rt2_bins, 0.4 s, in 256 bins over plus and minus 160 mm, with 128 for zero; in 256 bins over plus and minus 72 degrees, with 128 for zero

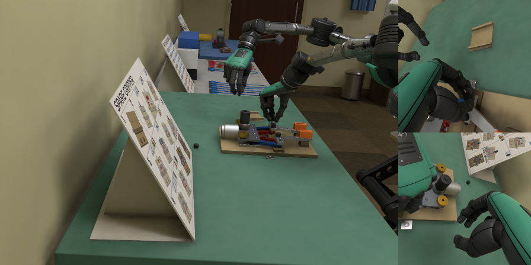R 600 -150 129, 0 -2 -100, 49 87 -1, 20, tips 15 29 124, 23 64 125, 6 65 125, -10 40 66, -22 39 60. L 491 -79 62, -1 0 -100, -64 77 1, 5, tips 16 -36 124, 24 -56 125, 6 -56 125, -10 -43 56, -22 -42 51. Base. Camera 745 1142 446, -1 -94 -35, -100 -1 5

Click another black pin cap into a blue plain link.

0 128 128 128 128 128 128 201 128 128 128 128 128 128 128 128 128 128 128 128 128 128 128 128 128 125 128 128 128 255 128 128 128 128 128 128 128 128 128 128 128 128 128 128 128 128 128 128
